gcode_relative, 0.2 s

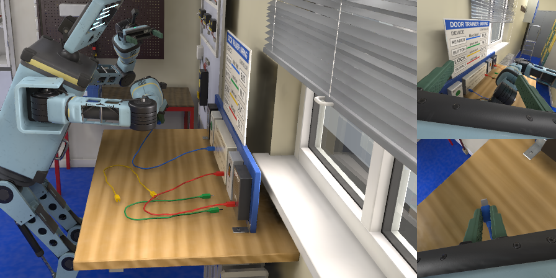R 452 88 108, 29 49 -82, 87 -50 0, 15. L 402 139 444, 48 -87 -7, -87 -47 -15, 110. Base. Camera 422 -1914 764, 11 93 -35, 99 -11 4

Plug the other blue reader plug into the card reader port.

T1 G91 G1 X15.7 Y1.1 Z-0.8 A0.0 B-0.4 C-8.4 S0.0
